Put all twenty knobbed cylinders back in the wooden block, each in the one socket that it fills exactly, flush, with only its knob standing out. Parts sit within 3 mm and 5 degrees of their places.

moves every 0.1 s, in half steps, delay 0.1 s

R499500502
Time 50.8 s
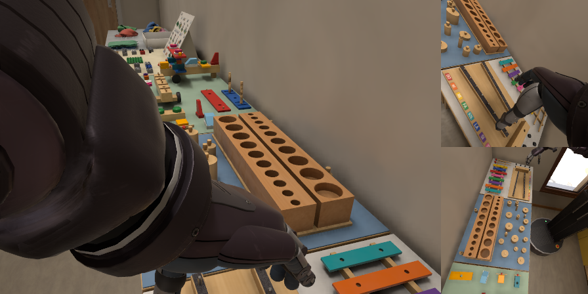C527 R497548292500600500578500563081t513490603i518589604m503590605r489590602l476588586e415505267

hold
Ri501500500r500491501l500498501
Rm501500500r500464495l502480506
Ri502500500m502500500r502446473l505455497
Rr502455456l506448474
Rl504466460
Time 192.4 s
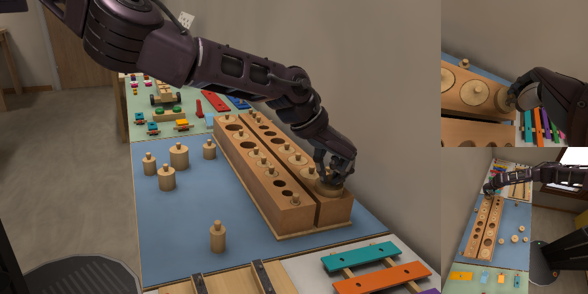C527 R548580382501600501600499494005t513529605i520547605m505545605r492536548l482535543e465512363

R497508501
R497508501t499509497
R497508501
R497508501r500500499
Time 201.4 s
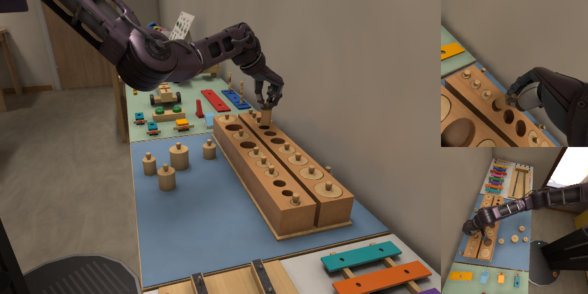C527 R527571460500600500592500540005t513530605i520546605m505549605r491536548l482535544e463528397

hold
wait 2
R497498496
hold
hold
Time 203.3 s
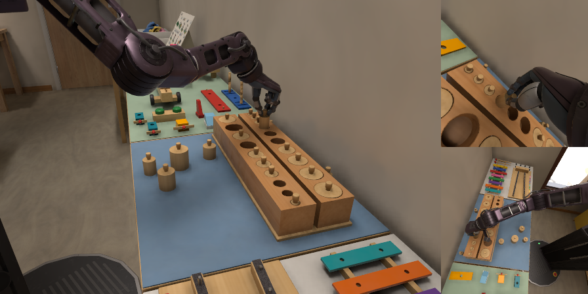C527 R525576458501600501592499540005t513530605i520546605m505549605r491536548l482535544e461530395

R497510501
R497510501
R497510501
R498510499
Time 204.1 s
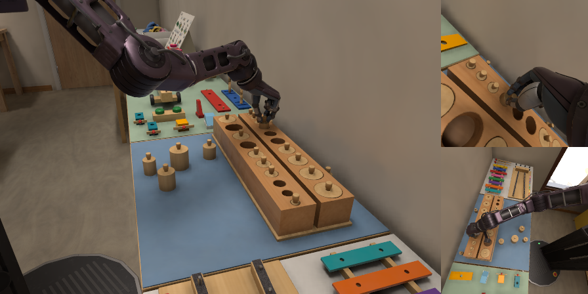C527 R525580459501600501592499540005t513530605i520546605m505549605r491536548l482535544e460531396

R498510499
R498510499
R497510501
R497510501
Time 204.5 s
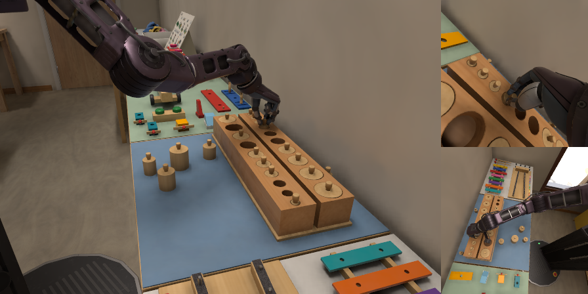C527 R525583459501600501592499540005t513530605i520547605m505549605r491536548l482535544e460531397

R498508499
R498506499
Rt499507498
hold
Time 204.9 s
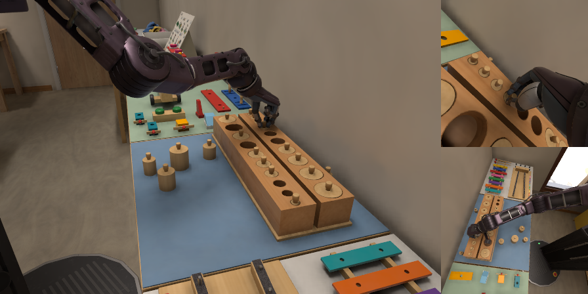C527 R525584459501600501592498540005t513530605i520547605m505549605r491536548l482535544e460532398

hold
R498500499500498500500t499504499i500498500m500497499
R498498499t500501500i500499500m500499500
R498496499t500498500i500502500m500502500
R497492501t500496500i500504500m500504500
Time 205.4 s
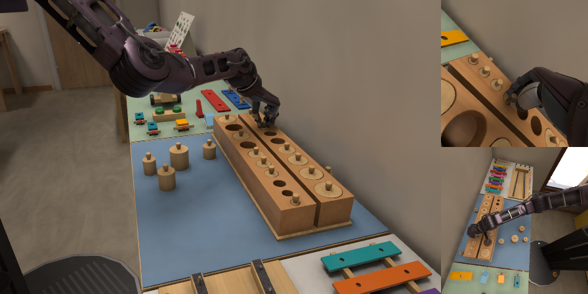C527 R525584459501600501591499541006t513530605i520547605m505550606r491536548l482535544e460532398

R496474500t500492500i500509500m500508500r500500501l500500501
R490458497500496500500t500491500i500512500m500509500r500499504l501498502
R467458485500488500500i500508500m500506500l501498503
R438468473500480500500m500502500r500498505l500499502
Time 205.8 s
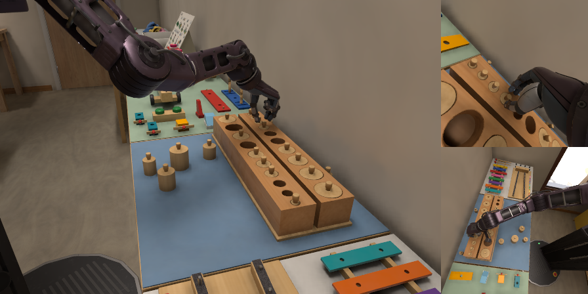C527 R524579458501600501590499543023t513522605i520557605m505558606r492535550l482533545e460531396

R408482460500472500500r500499504l500500502e480492402
R394494453500466500500
R389504450499464502500
R388510452499464502500r500500501l500500501
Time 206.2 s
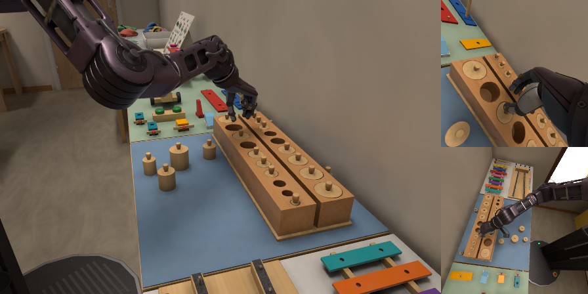C527 R506576449502600501580498560027t513520605i520559605m505559606r492534555l482533548e456530378

R388514452499464502500l500500501
R389514453499464502500l500500501
R394514453498464504500l501500501
R399518456498466504500l501500501
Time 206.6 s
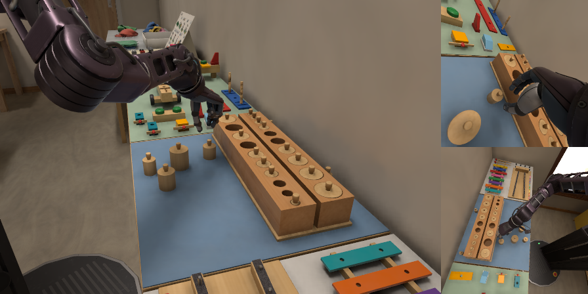C527 R484578439501600500562499578027t513520605i520559605m505559606r492534555l482533549e450524360

R421518466499474502500
R446518477499482502500l500500501
R473512491
hold
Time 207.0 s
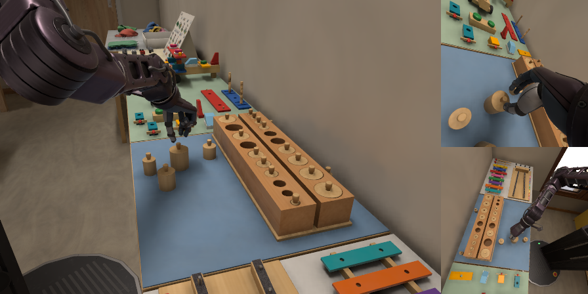C527 R469582433500600500548500587027t513520605i520559605m505559606r492534556l482533550e446518350

hold
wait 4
R500500504
hold
hold
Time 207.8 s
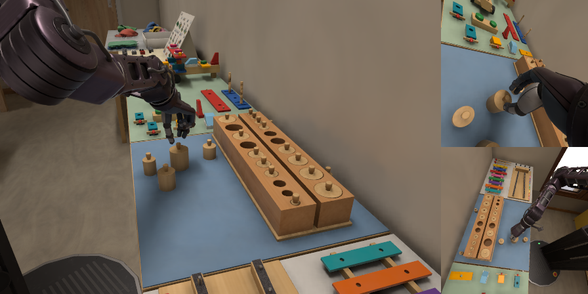C527 R469582433500600499548501588027t513520605i520559605m505559606r492534556l482533550e445518350

hold
R500516504t500506500i500495500m500494500
R502530505
R502530505t500506500i500495500m500494500
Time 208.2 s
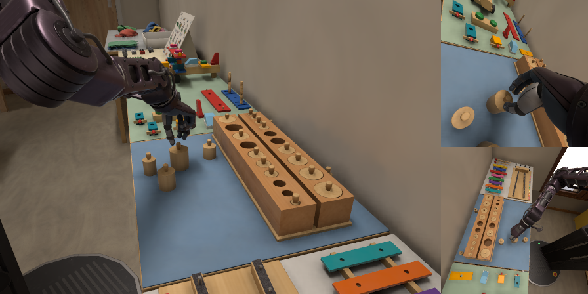C527 R469584433500600500548500588022t513522605i520557605m505556606r492534556l482533550e445519350

R501520503t500505500i500495500m500494500
R499510502t500505500i500495500m500494500
Rt500505500i500495500m500494500
Rt500506500i500494500m500494500
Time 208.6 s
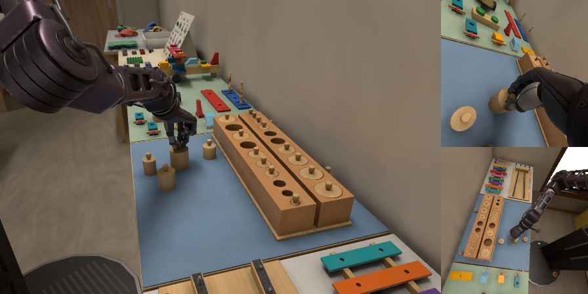C527 R469588434500600500548500588009t513528605i520551605m505549606r492534556l482533550e444521352

Rt500500499i500494500m500499499
hold
Rt500508498i499498499m500496498
Rt501514496i499498498m500494498r500500498l500500498
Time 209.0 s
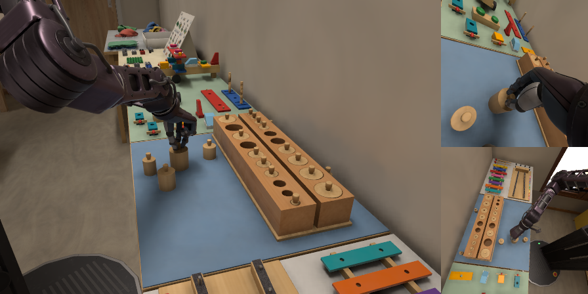C527 R469588434500600500548501588007t513527605i521546606m505548605r492534556l482533550e444521352

Rl501500498
Rt501511497i499496499r500500497
Ri499495498m499494497l501501498
Rr500500498
hold
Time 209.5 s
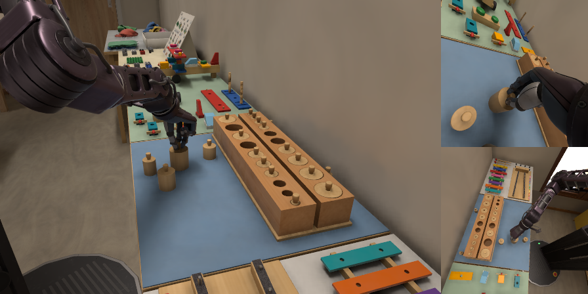C527 R469588434500600500548501588005t513530605i520548606m506547606r492534553l483533548e444521352

R499496502r500500498l500500498
R501478503
R505458507
R524434519m500495498r500500498l500500498
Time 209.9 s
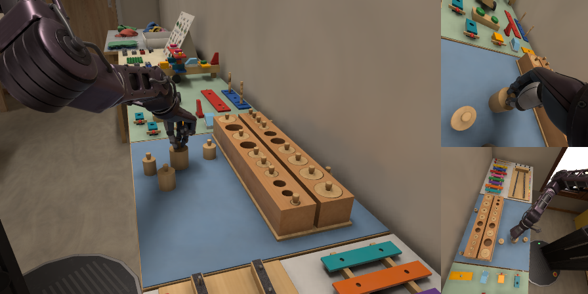C527 R469586434500600499548501587004t513530605i521547605m505547606r492534551l482534545e444521352

R544422533500502500500
R565428549500506500500t500512496i498495498m500494497r500501498
R580444559500506500500t500513495i498494498m500493497l500501499
R589458563500506500500t501514495r500501499
